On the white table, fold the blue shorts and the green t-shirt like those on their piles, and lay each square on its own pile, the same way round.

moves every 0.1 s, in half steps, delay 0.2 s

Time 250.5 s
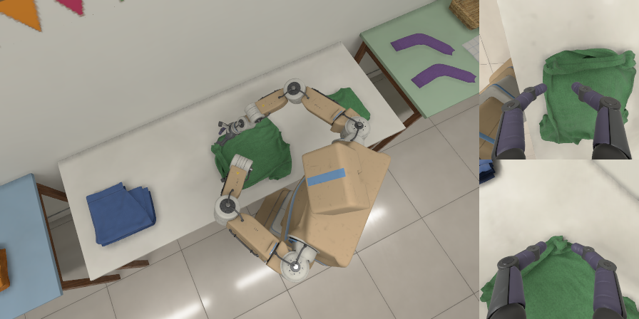C571 R467842397440580503520511597040t500471646i500528646e555759413 L489842341489599510458486590040t500529646i500472646e484754287

R510464495490522494500 L507468501505500494500
R508468497492522493500 L506468500507500495500
R508468497492520493500 L504468501505500497500
R510466498491522495500 L504468501504500495500e498472493
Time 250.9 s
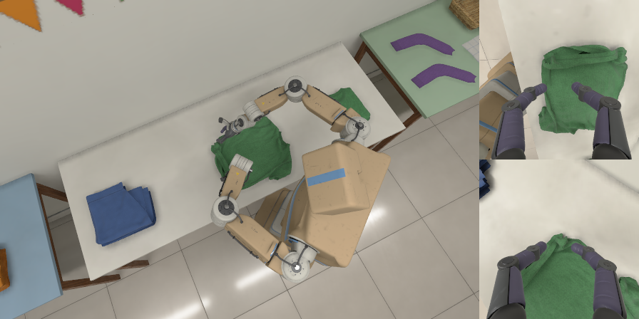C571 R469835397444583507536517592040t500471646i500528646e555755413 L490835342492599514457484589040t500529646i500472646e483748285

R511466496490522494500 L504468501504500495500e501468496
R511466496491522492500 L506468502505502497500
R510468498492522493500 L507468501505502497500
R508466497491522495500 L506466500504500495500
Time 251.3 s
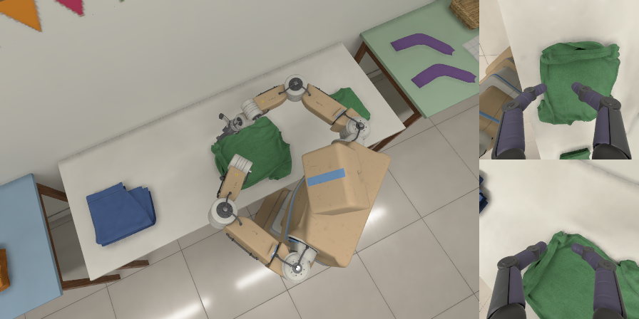C571 R471829397449585510551521583040t500471646i500528646e554751411 L491829343495598517457482588040t500529646i500472646e482742282

R508474497491516495500 L503474500504500495500
R505486497
hold
hold
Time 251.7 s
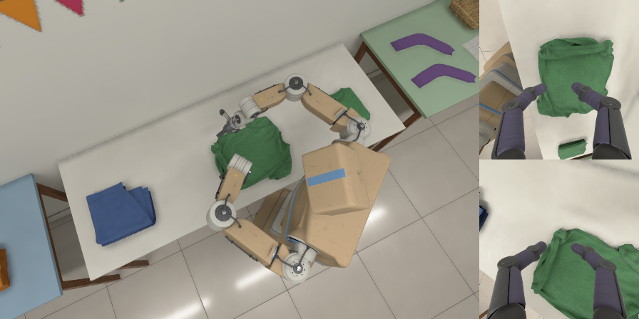C571 R472823397454588511564524573040t500471646i500528646e553748410 L492823344498598521457481588040t500529646i500472646e481739280

hold
L503496497
R501498498
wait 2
R503498497
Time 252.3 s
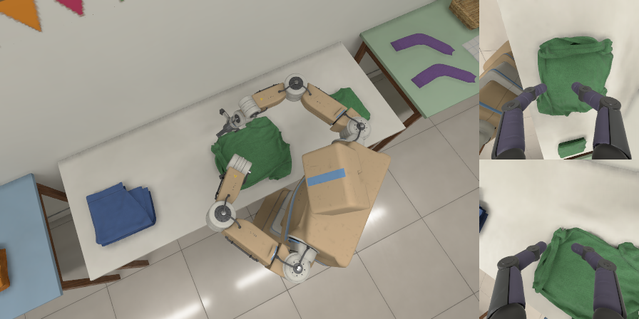C571 R472822397455588511564524573040t500471646i500528646e552747410 L492823344498598521457480588040t500529646i500472646e481739280

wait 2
B499498500
B495493500
B489485500
B482477500
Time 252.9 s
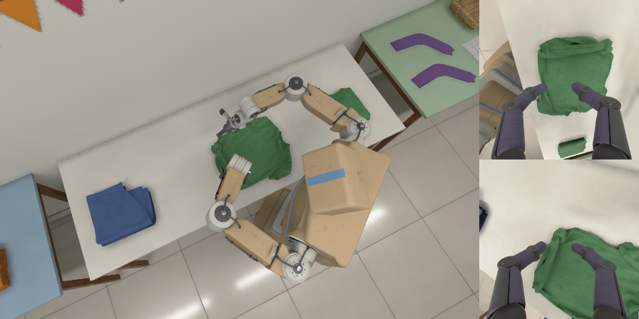C571 R473823397455589511564524573040t500471646i500528646e553748410 L492823344498598521457480588040t500529646i500472646e481739280

L509496502 B477470500
B473464499
B470459499
B467456499
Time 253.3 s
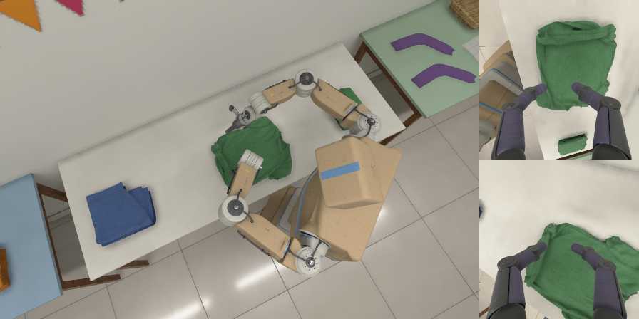C571 R486822403455588511564524573040t500471646i500528646e564747415 L505822350498598521457480588040t500529646i500472646e491739285

B465453499
B464452499
B466454499
B467456499
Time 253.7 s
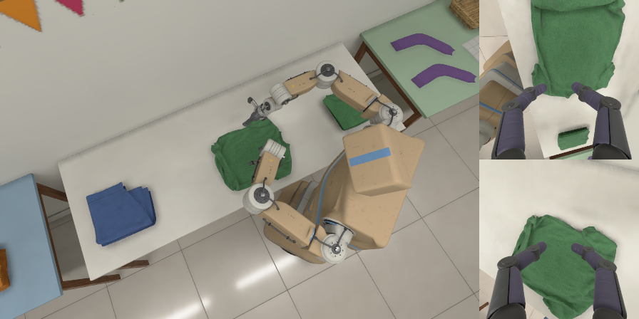C571 R508823413455588511564524573040t500471646i500528646e585748424 L527823360498598521457480588040t500529646i500472646e513739295

B469459500
B473463500
B478470500
B483477499
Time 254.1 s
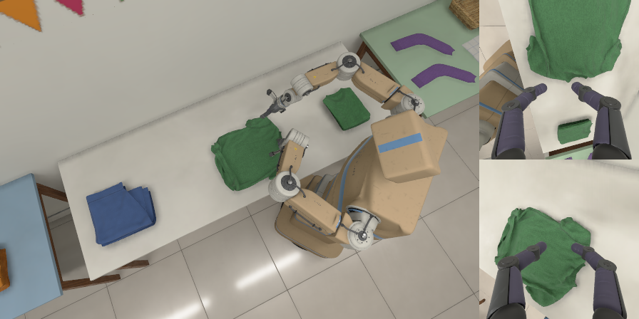C571 R529823423455588511564524573040t500471646i500528646e607748434 L549823370498598521457480588040t500529646i500472646e535739305

B489485499
B495493500
hold
hold
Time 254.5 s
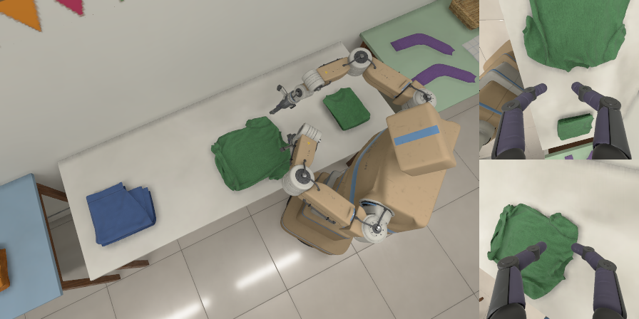C571 R540823428455588511565524573040t500471646i500528646e619748439 L559823375498598521457480588040t500529646i500472646e546739310

hold
hold
hold
hold
